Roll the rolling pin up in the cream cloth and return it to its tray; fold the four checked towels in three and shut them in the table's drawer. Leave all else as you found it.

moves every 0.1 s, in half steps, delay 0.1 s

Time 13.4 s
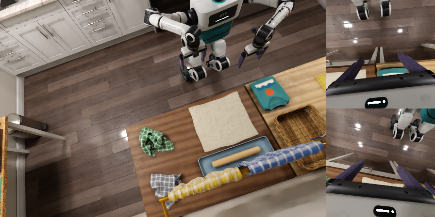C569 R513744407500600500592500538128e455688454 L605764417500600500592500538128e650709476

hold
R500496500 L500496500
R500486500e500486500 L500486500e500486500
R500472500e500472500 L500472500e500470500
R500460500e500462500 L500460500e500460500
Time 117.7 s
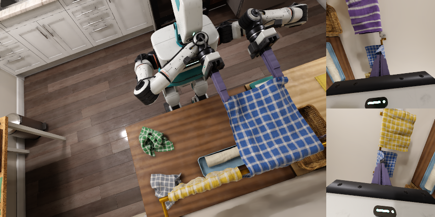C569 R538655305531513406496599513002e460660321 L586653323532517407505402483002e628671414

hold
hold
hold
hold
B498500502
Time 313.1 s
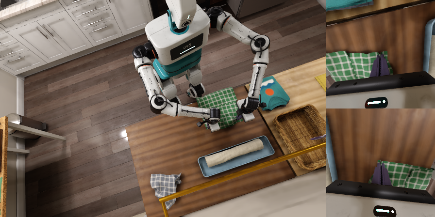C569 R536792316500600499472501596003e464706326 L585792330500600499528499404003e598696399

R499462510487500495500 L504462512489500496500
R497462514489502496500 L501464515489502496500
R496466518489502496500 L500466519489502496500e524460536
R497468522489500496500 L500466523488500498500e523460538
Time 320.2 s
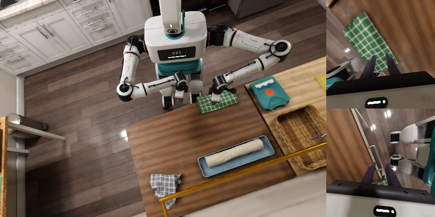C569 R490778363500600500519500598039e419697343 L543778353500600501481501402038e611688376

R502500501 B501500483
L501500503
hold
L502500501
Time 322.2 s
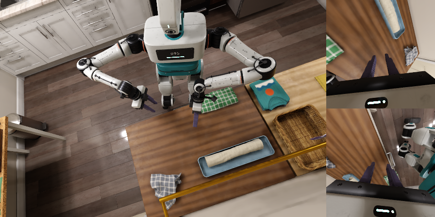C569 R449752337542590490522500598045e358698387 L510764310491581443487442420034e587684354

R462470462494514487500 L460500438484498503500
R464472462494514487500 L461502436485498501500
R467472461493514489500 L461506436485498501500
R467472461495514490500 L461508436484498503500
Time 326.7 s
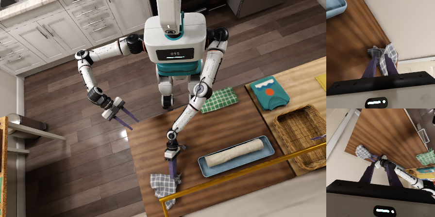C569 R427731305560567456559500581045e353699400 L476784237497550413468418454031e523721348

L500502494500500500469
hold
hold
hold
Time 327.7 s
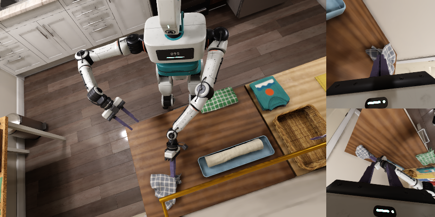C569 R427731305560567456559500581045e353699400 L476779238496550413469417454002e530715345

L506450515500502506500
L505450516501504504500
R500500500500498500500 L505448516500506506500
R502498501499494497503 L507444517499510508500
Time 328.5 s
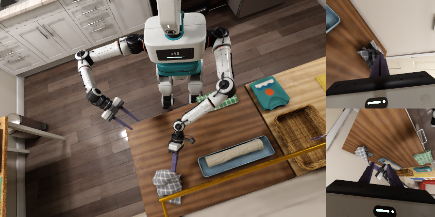C569 R428730305564565459554500584048e353699400 L479755246481548414473413458002e554698341

R506490502498492495500 L512436521499512508500
R506490502497492497500 L512436521499512510500e553462512
R508488503499492497500 L514436522499512510500e552458516
R508486503499492497500 L517436525499512508500e553464518
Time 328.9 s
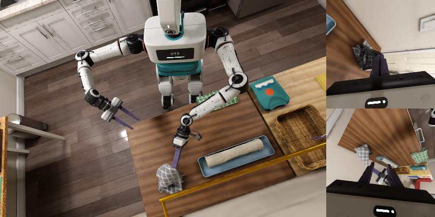C569 R430728305568562462548500587048e354699399 L482741250470545416476411461002e566689344

R508486503497492497500 L517438525499512508500e552470520
R508488503497490497500 L517436525499512510500
R508488503499490496500 L516438527499510510500
R510488501499492496500 L518438527499512508500
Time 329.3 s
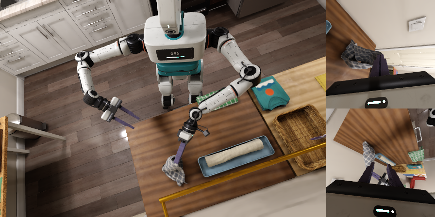C569 R431725306572560466542500591048e354699397 L486727256459542419479409464002e578683349

R512488502498490495500 L517438529498514506500
R511486504498486495500 L519438532496516505500
R513484505498486493500 L520438534496516505500
R516482503498486493500 L524436536496518505500e540458543
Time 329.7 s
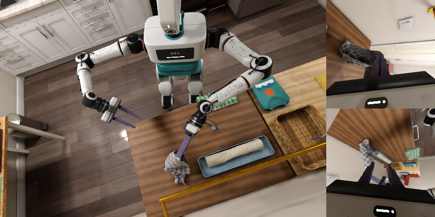C569 R434722307577557472534500594048e355699394 L490714263449539423479408468002e588676356

R518482504498486493500 L525436538497518503500
R518482504500486494500 L524436540497518503500
R520480505500486494500 L524436540497518503500e531456553
R520480505498486495500 L527438539497516503500e538484545
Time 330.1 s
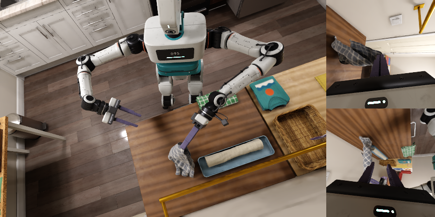C569 R437718308583552480524499597048e357700389 L495699271438535429478406473002e595666368

R521482505498486495500 L529440539497516503500
R522482503498486493503 L527442543497518503500
R524480504498486493500 L525444544494520504500
R523482506498486493500 L524448542494520504500
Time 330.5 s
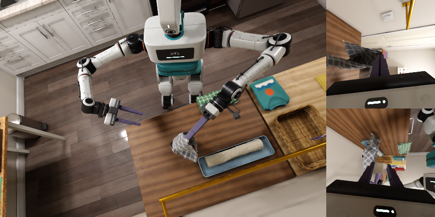C569 R442714309587548488513500599048e360700384 L501686280429532437477405478002e605672374

R521482505500486494500 L524452540497518503500
R521482505500486494500 L525454538497516503500
R521482505500486494500 L523458538497516503500
R523486506500486494500 L524460536497514503500
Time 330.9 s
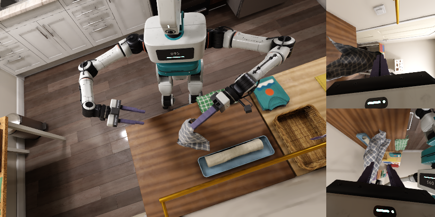C569 R447710310590544498502500600051e363700379 L507676289421528445477404484002e611679378

R523484506500488494500 L524462536499514504500e515510518
R523484506500488494500 L524464536499514504500
R525484507500488494500 L522464535497512503500
R526486505500488494500 L523468531499512504500
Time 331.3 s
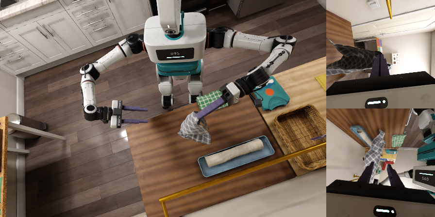C569 R452706311592540507493500600051e366700374 L512667297415525453478403488002e614681381

R526486505500488494500e522516474 L522468533499512504500e503506503
R527486507502488494500e524522472 L522470533499512502500e507504511
R527486507502488494500e524516474 L522474533499512502500e507502511
R527484507500488494500e524514474 L522474533499514504500e507504511
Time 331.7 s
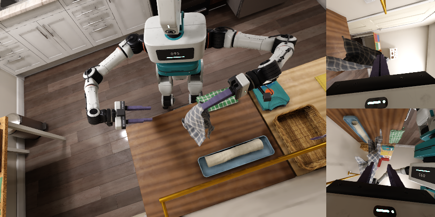C569 R458703313592535516484499599051e371703368 L517661304411523461479403490002e615683384

R529484508500488494500e525514477 L521476531497514503500
R527488507502490494500e526512475 L520480528497512503500
R516492503501494496500e515508486 L511490518
Re506504494 L504496508
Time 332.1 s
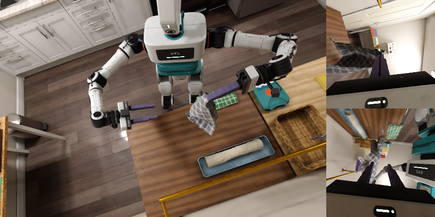C569 R464700314592531524475500597051e376706364 L521656311407521468480402494002e616684386

hold
hold
hold
hold
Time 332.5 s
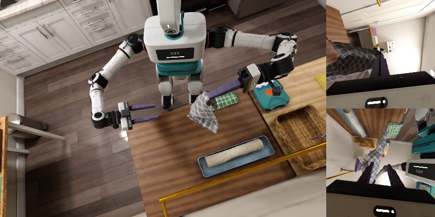C569 R464700314592531524475500597051e376706364 L521656311407521469480402494002e617683386

hold
hold
hold
hold
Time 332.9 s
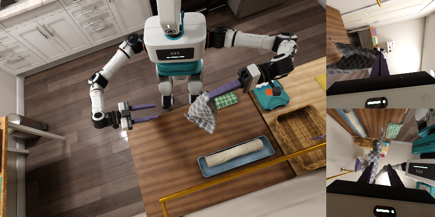C569 R464700314592531524475500597051e376706364 L521656311407521469480402494002e617683386

hold
hold
hold
hold
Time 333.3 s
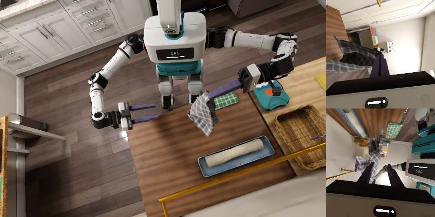C569 R464700314592531524475500597051e376706364 L521656311407521469480402494002e617683386

hold
hold
hold
hold
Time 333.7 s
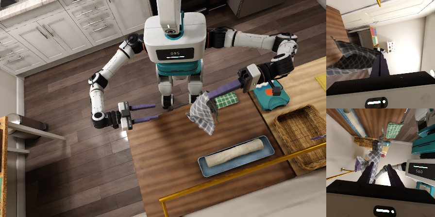C569 R464700314592531524475500597051e376706364 L521656311407521469480402494002e617683386

hold
hold
hold
hold
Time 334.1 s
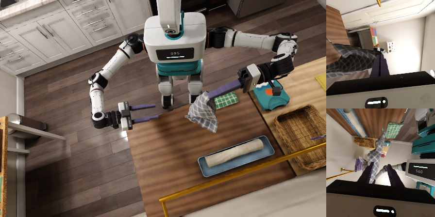C569 R464700314592531524475500597051e376706364 L521656311407521469480402494002e617683386

hold
hold
hold
hold
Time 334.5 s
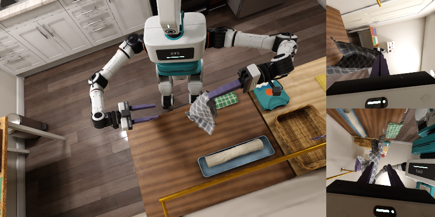C569 R464700314592531524475500597051e376706364 L521656311407521469480402494002e617683386

hold
hold
hold
hold
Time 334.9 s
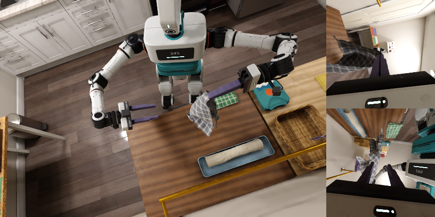C569 R464700314592531524475500597051e376706364 L521656311407521469480402494002e617683386

hold
hold
hold
hold
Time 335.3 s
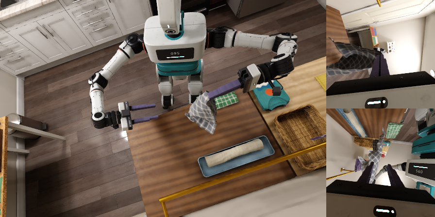C569 R464700314592531524475500597051e376706364 L521656311407521469480402494002e617683386

hold
hold
hold
hold
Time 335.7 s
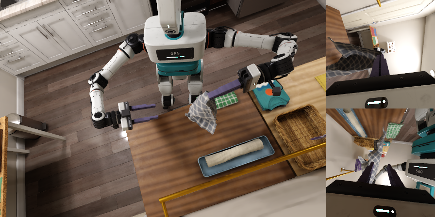C569 R464700314592531524475500597051e376706364 L521656311407521469480402494002e617683386

hold
hold
hold
hold
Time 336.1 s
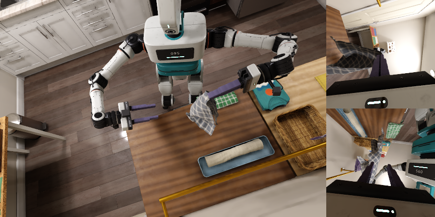C569 R464700314592531524475500597051e376706364 L521656311407521469480402494002e617683386

hold
hold
hold
hold
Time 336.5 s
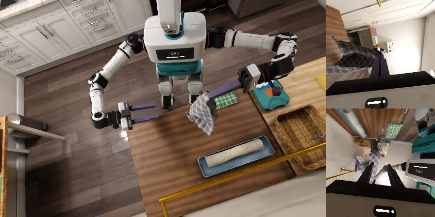C569 R464700314592531524475500597051e376706364 L521656311407521469480402494002e617683386

hold
hold
hold
hold
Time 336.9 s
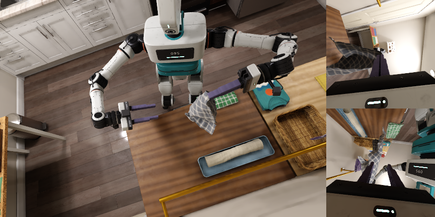C569 R464700314592531524475500597051e376706364 L521656311407521469480402494002e617683386

hold
hold
hold
hold
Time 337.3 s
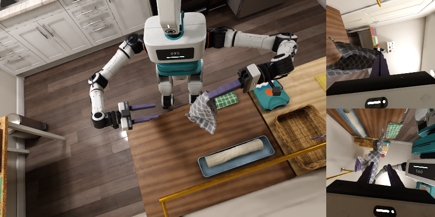C569 R464700314592531524475500597051e376706364 L521656311407521469480402494002e617683386

hold
hold
hold
hold
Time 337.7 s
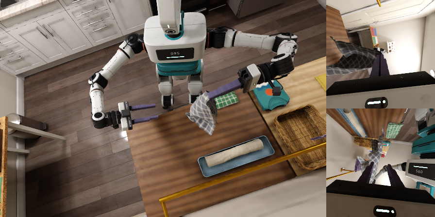C569 R464700314592531524475500597051e376706364 L521656311407521469480402494002e617683386

hold
hold
hold
hold
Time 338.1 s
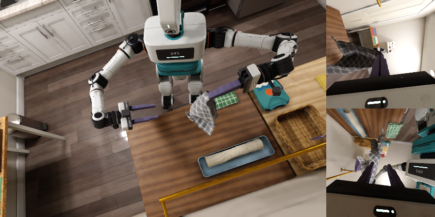C569 R464700314592531524475500597051e376706364 L521656311407521469480402494002e617683386

hold
hold
hold
hold
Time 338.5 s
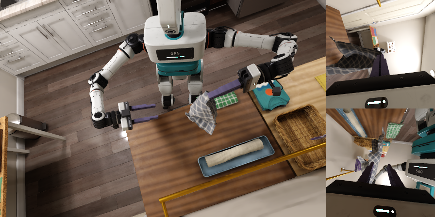C569 R464700314592531524475500597051e376706364 L521656311407521469480402494002e617683386

hold
hold
hold
hold
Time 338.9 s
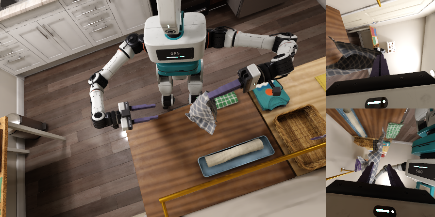C569 R464700314592531524475500597051e376706364 L521656311407521469480402494002e617683386

R504502501500498500500 L497500514494506498500
R506502500501494498500 L495498528489510494500
R506502500501494496500e515510486 L495498534487510494500
R506502500501494498500e517516489 L495498534487510494500
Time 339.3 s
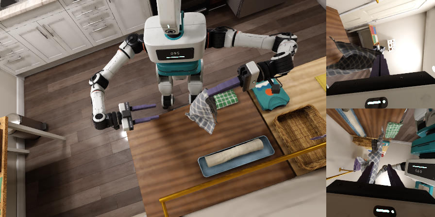C569 R465700314592530527472500596051e378707362 L521656316406522472477403501002e617684387

R506504500501494498500e517512487 L494498536487510495500
R508502501501494498500e514504490 L494496536485512495500
R508502501501494498500e511500493 L495498534486512493500
R506502500501494498500 L493498533487510494500
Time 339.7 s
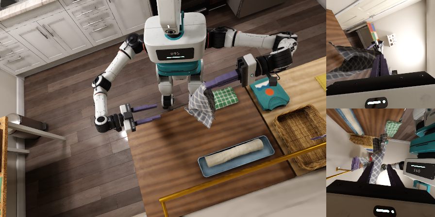C569 R466701314591528531468500595051e382708360 L519655323405523477473405513002e618684388

R506502500501494496500 L493498533487510495500
R506502500501494496500 L494498536487512495500
R506504500501494498500 L495498534487512494500
R507502498501496498500 L495498534487510494500
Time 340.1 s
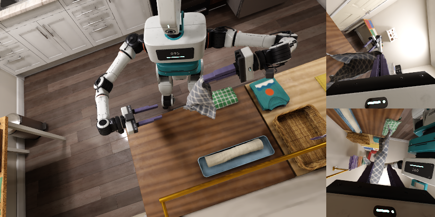C569 R468701314590526535463499593051e385709358 L518655331405525482471407524002e618685389

R506502500501494498500 L494498536486510493500
R506502500501494498500 L495498534485510495500
R506502500501494498500 L495496532487510495500
R506502500501494498500 L495498534487510494500e498508493
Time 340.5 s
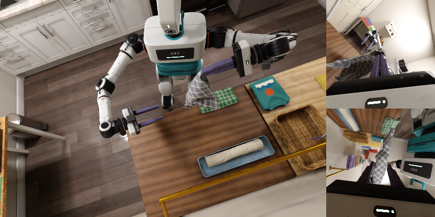C569 R469702314589524540459500591051e388709356 L517654338405528487469412536002e619685390

R506502500501494498500 L494498536487512494500e496512486
R506504500501494498500 L493500533487512494500e496510486
R506504500501496498500 L493498533487510495500e497506490
R506504500501496496500 L495498534487510495500e497506490
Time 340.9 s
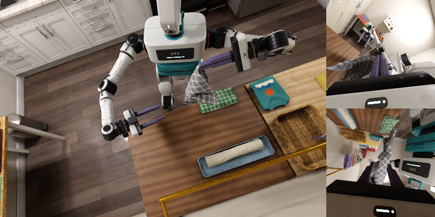C569 R470702314587523543456500590051e391709354 L515654346405531491468417547002e618687387

R506502500501494496500 L495498534487510494500e494506485
R507502498501494498500 L496498530487510494500e494506485
L498498518e495502490
R502500501 L500500506496504499500
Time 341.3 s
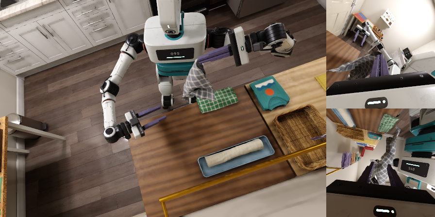C569 R472703314586521546452500588051e394709352 L514653352406534494468423555002e617688385

L499500502
L498500499500500500500
hold
L500500500
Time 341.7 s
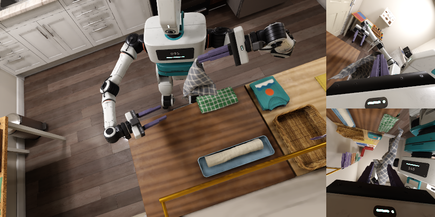C569 R472703314586521546453500588051e394709352 L514653352406534495469423556002e617688384

hold
hold
hold
hold
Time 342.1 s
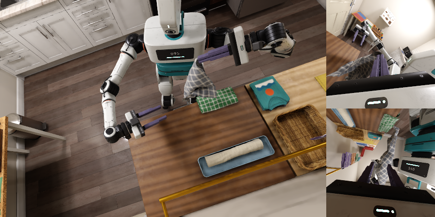C569 R472703314586521546453500588051e394709352 L514654352406534495469423556002e617688384

hold
hold
hold
hold
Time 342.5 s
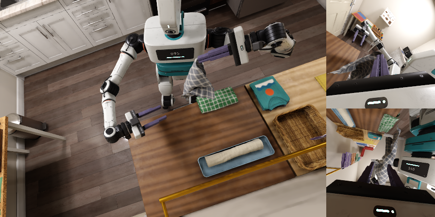C569 R472703314586521546453500588051e394709352 L514653352406534495469423556002e617688384

hold
hold
hold
hold
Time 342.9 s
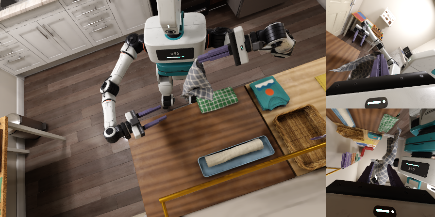C569 R472703314586521546453500588051e394709352 L514653352406534495469423556002e617688384

hold
hold
hold
hold
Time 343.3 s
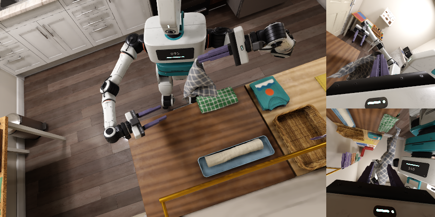C569 R472703314586521546453500588051e394709352 L514653352406534495469423556002e617688384

hold
hold
hold
hold
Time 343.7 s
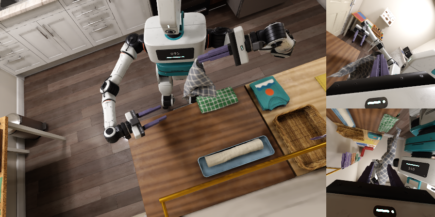C569 R472703314586521546453500588051e394709352 L514653352406534495469423556002e617688384

hold
hold
hold
hold
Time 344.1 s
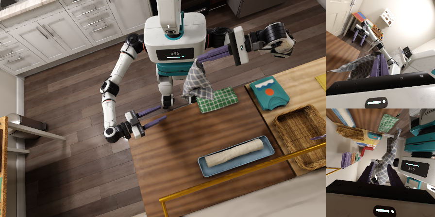C569 R472703314586521546453500588051e394709352 L514653352406534495469423556002e617688384

hold
hold
hold
hold
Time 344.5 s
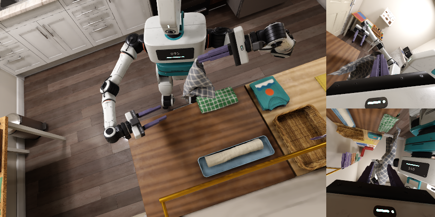C569 R472703314586521546453500588051e394709352 L514653352406534495469423556002e617688384

hold
hold
hold
hold
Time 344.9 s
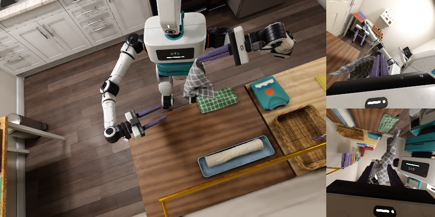C569 R472703314586521546453500588051e394709352 L514653352406534495469423556002e617688384

hold
hold
L501500498512494502500
L500498494525490502500
